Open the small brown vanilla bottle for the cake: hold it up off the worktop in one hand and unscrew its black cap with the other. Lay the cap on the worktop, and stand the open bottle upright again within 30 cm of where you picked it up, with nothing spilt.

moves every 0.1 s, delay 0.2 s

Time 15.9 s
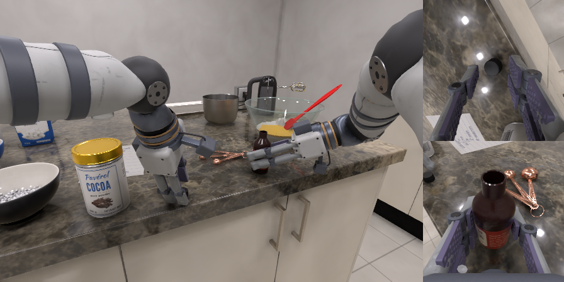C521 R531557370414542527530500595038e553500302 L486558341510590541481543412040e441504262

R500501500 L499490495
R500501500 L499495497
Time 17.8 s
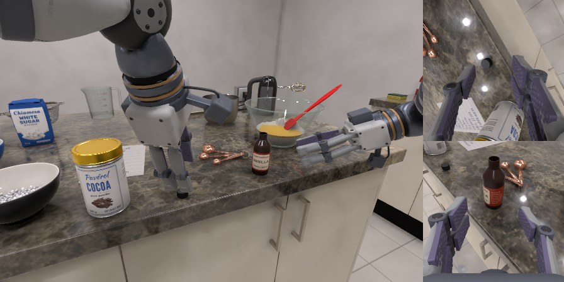C521 R557548362414542528530500595068e566496299 L490541327510590542481543412048e440492252

hold
hold
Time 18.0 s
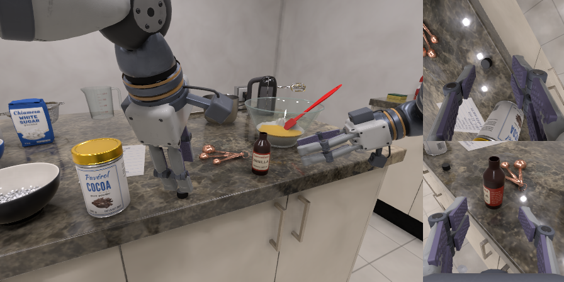C521 R557548362414542528530500595068e566496299 L490541327510590542481543412048e440492253

hold
hold
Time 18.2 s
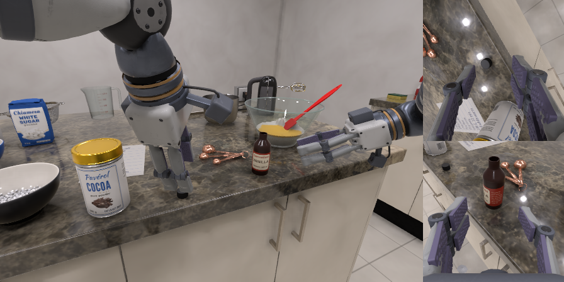C521 R557548362414542527530500595068e566496299 L490541327510590541481543412048e440492252

hold
hold
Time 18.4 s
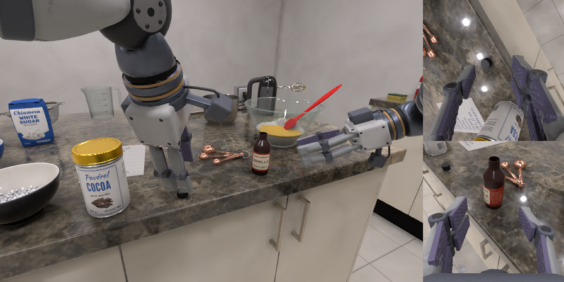C521 R557548362414542527530500595068e566496299 L490541327510590541481543412048e440492252

hold
hold
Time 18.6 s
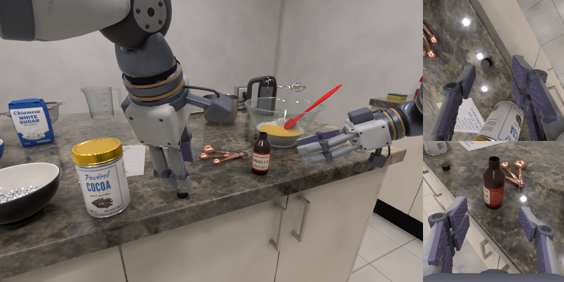C521 R557548362414542527530500595068e566496299 L490541327510590541481543412048e440492252

done
